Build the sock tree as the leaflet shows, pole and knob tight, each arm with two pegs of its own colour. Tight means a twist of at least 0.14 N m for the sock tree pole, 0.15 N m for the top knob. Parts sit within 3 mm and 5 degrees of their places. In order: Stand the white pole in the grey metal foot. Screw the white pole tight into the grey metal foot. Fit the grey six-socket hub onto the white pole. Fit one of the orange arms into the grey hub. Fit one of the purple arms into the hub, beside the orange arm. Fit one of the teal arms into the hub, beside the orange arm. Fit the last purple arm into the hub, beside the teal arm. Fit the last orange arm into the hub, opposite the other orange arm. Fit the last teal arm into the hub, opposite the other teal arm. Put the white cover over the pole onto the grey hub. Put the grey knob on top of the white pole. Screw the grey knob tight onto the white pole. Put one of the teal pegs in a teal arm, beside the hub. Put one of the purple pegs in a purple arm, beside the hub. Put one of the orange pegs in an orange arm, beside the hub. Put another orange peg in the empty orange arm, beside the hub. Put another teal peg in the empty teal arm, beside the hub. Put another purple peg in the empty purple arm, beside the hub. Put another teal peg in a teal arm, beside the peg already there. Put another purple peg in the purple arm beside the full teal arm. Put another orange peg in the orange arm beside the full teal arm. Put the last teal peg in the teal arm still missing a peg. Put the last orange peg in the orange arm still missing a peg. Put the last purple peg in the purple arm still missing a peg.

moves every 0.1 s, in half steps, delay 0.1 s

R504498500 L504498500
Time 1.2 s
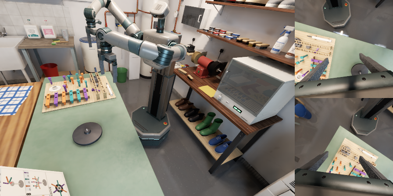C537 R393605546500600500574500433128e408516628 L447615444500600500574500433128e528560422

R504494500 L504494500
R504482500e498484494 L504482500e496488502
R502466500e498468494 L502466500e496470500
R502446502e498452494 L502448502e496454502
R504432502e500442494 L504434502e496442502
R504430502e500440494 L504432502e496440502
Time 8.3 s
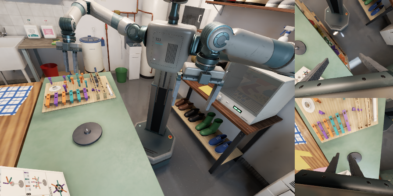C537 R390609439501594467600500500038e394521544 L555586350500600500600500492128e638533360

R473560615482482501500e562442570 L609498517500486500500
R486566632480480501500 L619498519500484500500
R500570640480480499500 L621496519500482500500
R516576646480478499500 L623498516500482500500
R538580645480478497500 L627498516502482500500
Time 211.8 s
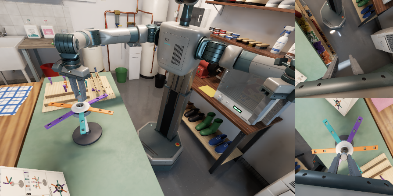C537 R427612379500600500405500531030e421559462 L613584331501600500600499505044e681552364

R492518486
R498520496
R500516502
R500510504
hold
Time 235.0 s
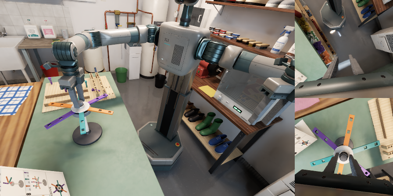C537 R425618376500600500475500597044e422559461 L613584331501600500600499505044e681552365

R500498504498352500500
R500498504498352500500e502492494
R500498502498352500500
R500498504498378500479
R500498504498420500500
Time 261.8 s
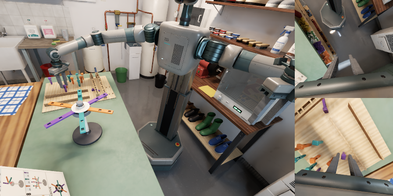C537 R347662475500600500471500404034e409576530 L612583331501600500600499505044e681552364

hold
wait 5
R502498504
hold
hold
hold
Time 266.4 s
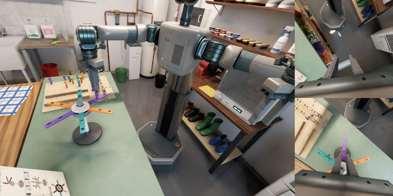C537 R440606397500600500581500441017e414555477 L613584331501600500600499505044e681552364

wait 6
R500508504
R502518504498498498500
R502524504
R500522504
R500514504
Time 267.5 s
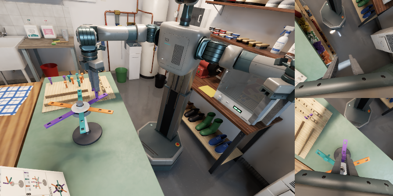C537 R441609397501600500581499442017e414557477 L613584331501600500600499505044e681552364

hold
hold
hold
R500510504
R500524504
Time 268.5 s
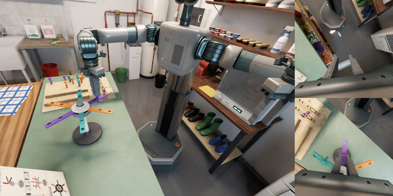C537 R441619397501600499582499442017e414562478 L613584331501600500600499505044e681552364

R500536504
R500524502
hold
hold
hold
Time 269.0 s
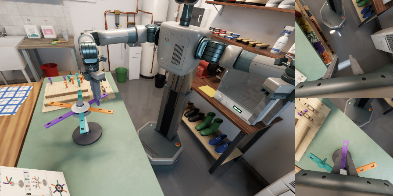C537 R441623397501600499582499442017e414564478 L613584331501600500600499505044e681552364

hold
R500504504500500500515
Re500498500
hold
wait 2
R498500502
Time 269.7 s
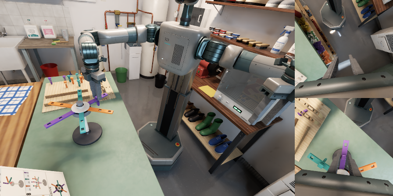C537 R441624397501600500582499442032e414564478 L613584331501600500600499505044e681552364

R500492502
R500466504
R496444510500502500500
R477442541500506500500
R454460579500508500500
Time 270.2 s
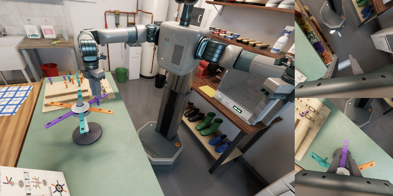C537 R440617398501600499581499441032e413561479 L613584331501600500600499505044e681552365

R431492616500510500500
R416518640500512498500e464504647
R410534651500512498500e472514655
R410542653502512500503e481514663
R412542651502512500500e493516656
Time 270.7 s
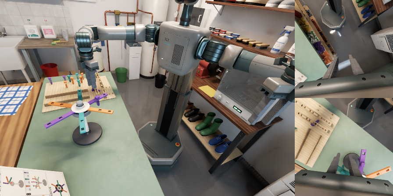C537 R424620424501600499576499435033e407562508 L612583331501600500600499505044e682551365

R412542651502512500500e501508660
R410542653500512500500
R410544655500512500500
R410542655500512500500
R410542653502512500500
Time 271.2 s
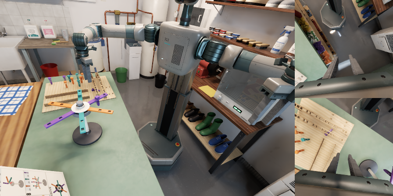C537 R406629454501600499571499429035e409563540 L613583331501600500600499505044e681552364

R410542653502512502500
R410542651502512502500
R410542653500512502500
R410542653500512502500
R410542653500512502500
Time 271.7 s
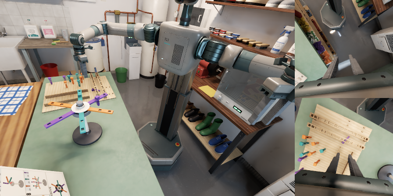C537 R386638487501600499564499423035e417562564 L612583331501600500600499505044e681552364

R410542653500512502500
R410542651500512502500
R410542651500512502500
R412542649502512502500
R416542642502512502500
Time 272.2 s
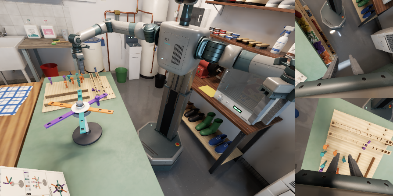C537 R370646514501600499558499419035e424559577 L612583331501600500600499505044e681552364

R435544614
R456546579500506502500
R477534543500504502500
hold
hold
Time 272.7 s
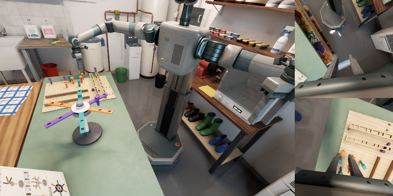C537 R360655530500600499554499416035e425560578 L612583331501600500600499505044e681552364

hold
hold
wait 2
R504498500
R504498498
hold
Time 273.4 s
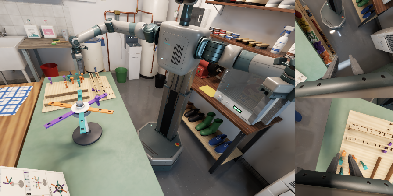C537 R360655530500600500554500416035e425560578 L612583331501600500600499505044e681552364

hold
hold
hold
R504514502500508500500
R504528502500516500500
R504542502500516500500
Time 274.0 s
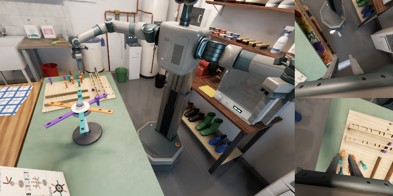C537 R361656530500600500552500415035e425560578 L612583331501600500600499505044e681552364

R502540502
R502530502
hold
hold
R502498502500500500474
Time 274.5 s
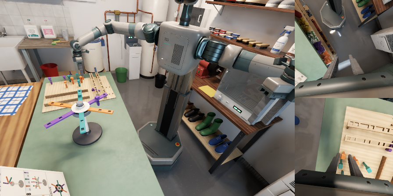C537 R361662530500600500547500412035e424562577 L612583331501600500600499505044e681552364

hold
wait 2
R502498500
hold
hold
R502470500
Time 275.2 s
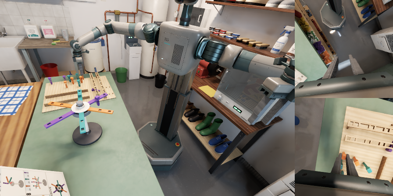C537 R361662530500600500547500412017e424562577 L612583331501600500600499505044e681552364

R502438500
R502400498500502500500
R506380488
R516394446500508500500
R529418399502512500500e479498471
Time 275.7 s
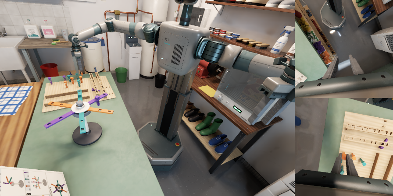C537 R361645528500600500546500411017e426558580 L612583331501600500600499505044e681552364

R538442357502516500500e462510445
R543450339502516498500e454512425
R545452335500518498500
R547452335500518500500
R547452337498518500500
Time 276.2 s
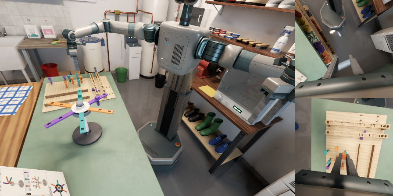C537 R369635497500600501535501406017e418560566 L612583331501600500600499505044e681552364

R547454337498518500500
R547452335498518500500
R547454335500518500500e458500371
R545454335500518500500
R545454335500518500500
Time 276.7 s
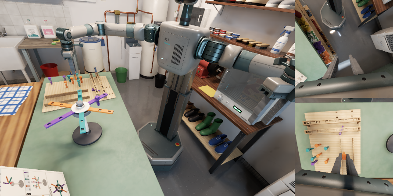C537 R379625460500600500522500402017e409561543 L612583331501600500600499505044e681552364

R545454337500518500500
R547452335498518500500
R547452337498518500500
R545452337498518500500
R545454337498518502500e511474336
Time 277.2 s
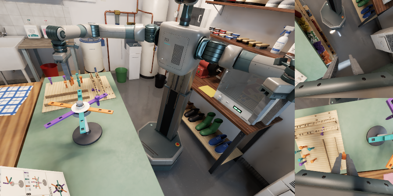C537 R388616427501600500509500400017e406560512 L612583331501600500600499505044e681552364

R545454335500516502500
R545454335500518502500
R545454337498518502500
R545454341498518502500
R544460349498516502500
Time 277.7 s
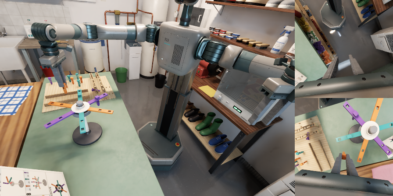C537 R396608396501600501498501400017e413554479 L613584331501600500600499505044e681552364

R535480379498514502500
R524500415498510502500
R511510456
R504508484498504500500
hold
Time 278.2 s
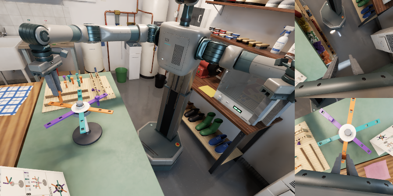C537 R401606379500600500491500400017e422552461 L613584331501600500600499505044e681552364

hold
hold
hold
hold
hold
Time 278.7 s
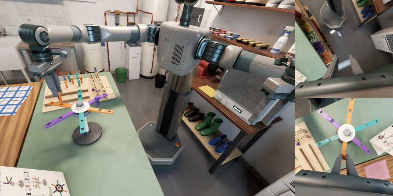C537 R401606378500600500490500400017e422552460 L613584331501600500600499505044e681552365

R496498508
hold
hold
hold
hold
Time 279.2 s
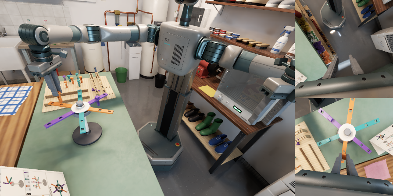C537 R400606379500600500490500400017e422552461 L613584331501600500600499505044e681552364

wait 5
R500508504
R500518504498500500500
R500524504
R500520504
R500512504
hold
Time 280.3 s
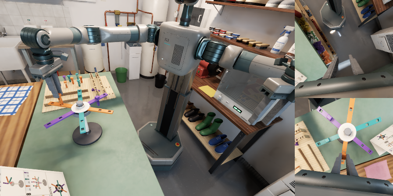C537 R400610379500600499490499400017e421554462 L613584331501600500600499505044e681552364

hold
hold
R500510504e502498496
R500522504
R500534504
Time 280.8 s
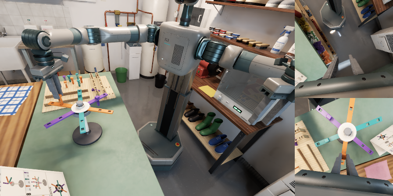C537 R400613379500600499490499400017e421555462 L613584331501600500600499505044e681552364

R500538504
R500540504
R500538504
R500536504
R500534504
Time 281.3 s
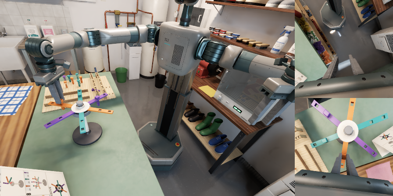C537 R400620379500600499490499400017e421559462 L613584331501600500600499505044e681552364

R500524504
R500514504
hold
hold
hold
R500502504500500500515
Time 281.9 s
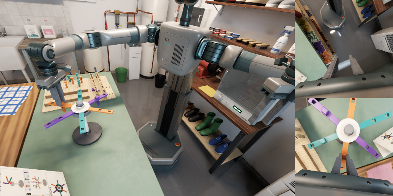C537 R400623379500600499490499400017e421561462 L613584331501600500600499505044e681552364

hold
hold
hold
R500492504
R500468504
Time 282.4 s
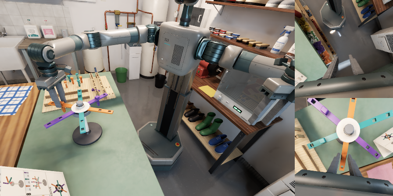C537 R400623379500600499490499400032e421561462 L613584331501600500600499505044e681552364

R498444510
R485442542500502500500
R468462583
R450496626500504500500e445504612
R438520648500504498500
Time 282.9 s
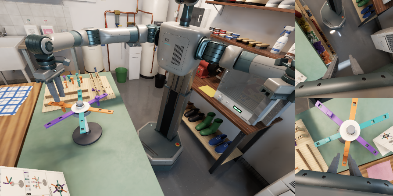C537 R397615386500600499490499401032e416558472 L613584330501600501600499505044e681552364

R435538660500506498500
R437546662500504498503
R437546662500504500500
R437546662502504500500e478520639
R435546662502504500500e486514634
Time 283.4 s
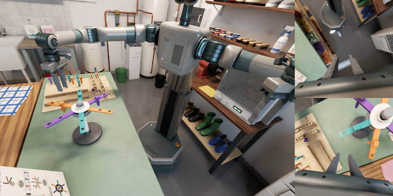C537 R384623417500600499487499401035e407563503 L612584331501600500600499505044e682552365

R435546662502506498500e494510630
R435548662
R435548662500504500500
R435546662500504500500
R437546662
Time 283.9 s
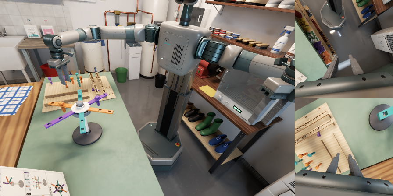C537 R371633449500600499484499401035e407566529 L612583331501600500600499505044e681552364

R437546662502504500500
R437546662502506500500
R435546660e522500583
R435546660500506502500e522498577
R437546658e518496564
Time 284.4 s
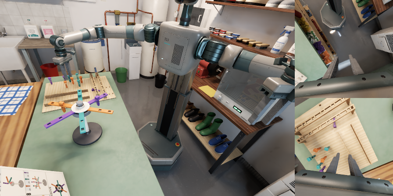C537 R356644484500600500480500402035e411566549 L612583331501600500600499505044e681552364

R440548650500504502500
R453548619
R468548583
R483534545
R495518520502502500500
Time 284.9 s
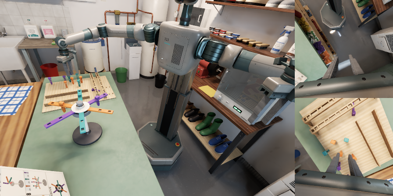C537 R348653506500600500479500402035e414568556 L612583331501600500600499505044e681552364

hold
hold
hold
hold
hold
R502498500
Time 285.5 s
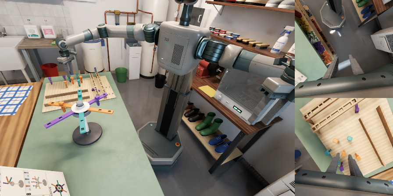C537 R347654507500600500478500403035e414568556 L612583331501600500600499505044e681552364

hold
R504498498
hold
hold
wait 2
R502514502498492500500
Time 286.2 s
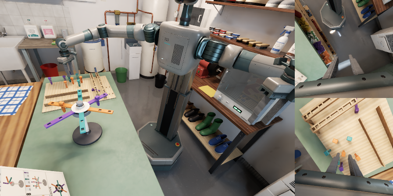C537 R347654507500600500478500403035e414568556 L612583331501600500600499505044e681552364

R500530502498484502500
R502542502
R502542502500490500500
R502530502500496500500
hold
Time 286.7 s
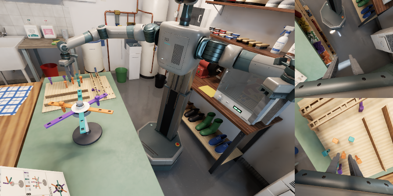C537 R347662507500600500485500401035e414571555 L612583331501600500600499505044e681552364

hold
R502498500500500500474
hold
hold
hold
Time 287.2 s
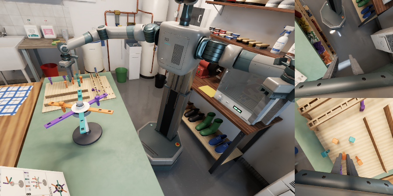C537 R347662507500600500485500401017e414571555 L612583331501600500600499505044e681552364

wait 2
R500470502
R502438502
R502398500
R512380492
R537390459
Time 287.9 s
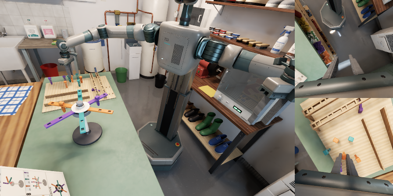C537 R347650507500600500485500401017e415567558 L612583331501600500600499505044e681552364

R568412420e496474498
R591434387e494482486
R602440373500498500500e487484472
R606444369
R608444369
